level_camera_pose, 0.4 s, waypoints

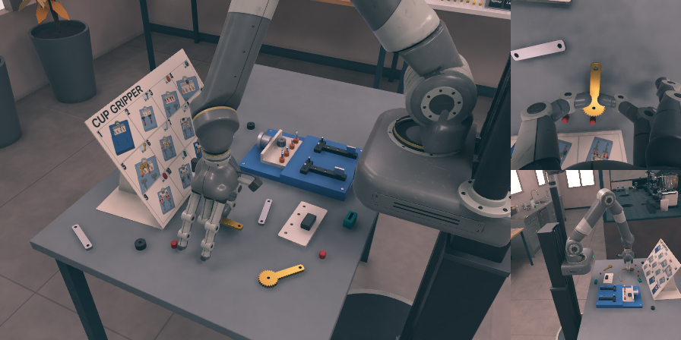R -79 719 738, 0 100 0, -48 0 -88, 8, tips 0 -19 158, 30 107 170, 0 13 160, -30 107 170. Base. Camera 750, 0 61 79, 100 0 0
R480680434500600500452500412008t500500500i500500500m500500500r500500500 B500500500

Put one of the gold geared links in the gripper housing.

R488675444500600500452500412000t500509495i500490505m500487493r500490505
